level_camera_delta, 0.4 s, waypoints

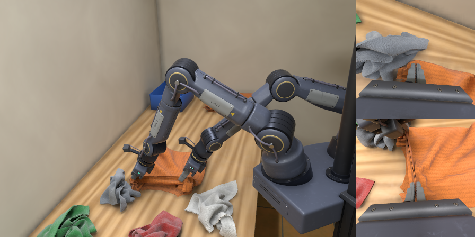R -23 753 1074, -52 84 16, 28 0 96, 4. L -222 758 1108, -47 81 35, 27 -25 93, 3. Base. Camera 809, -2 41 91, 100 5 0

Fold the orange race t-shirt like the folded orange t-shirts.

R503446508500500500496 L505442516493500501497 B500500500
